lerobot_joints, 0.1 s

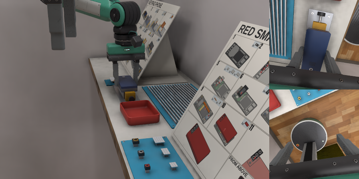R joints 50 43 -74 133 -120 100 -96, 368 -146 256, 0 0 -100, 0 -100 0, 110. L joints 22 40 -53 99 41 -83 -33, 473 242 46, 1 0 -100, -98 -19 -1, 49. Torso joints 846. Camera 482 -724 356, 2 94 -33, 100 -2 0
{"right_j1.pos": 50.0, "right_j2.pos": 42.9, "right_j3.pos": -74.4, "right_j4.pos": 133.4, "right_j5.pos": -119.9, "right_j6.pos": 99.6, "right_j7.pos": -96.2, "right_grip.pos": 100, "left_j1.pos": 22.4, "left_j2.pos": 39.5, "left_j3.pos": -52.9, "left_j4.pos": 99.1, "left_j5.pos": 41.1, "left_j6.pos": -82.6, "left_j7.pos": -33.3, "left_grip.pos": 45, "t1.pos": 846.2}

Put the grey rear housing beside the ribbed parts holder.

{"right_j1.pos": 50.0, "right_j2.pos": 43.0, "right_j3.pos": -74.4, "right_j4.pos": 133.4, "right_j5.pos": -119.9, "right_j6.pos": 99.7, "right_j7.pos": -96.1, "right_grip.pos": 100, "left_j1.pos": 22.5, "left_j2.pos": 39.7, "left_j3.pos": -52.8, "left_j4.pos": 99.3, "left_j5.pos": 41.5, "left_j6.pos": -83.2, "left_j7.pos": -33.3, "left_grip.pos": 35, "t1.pos": 846.3}
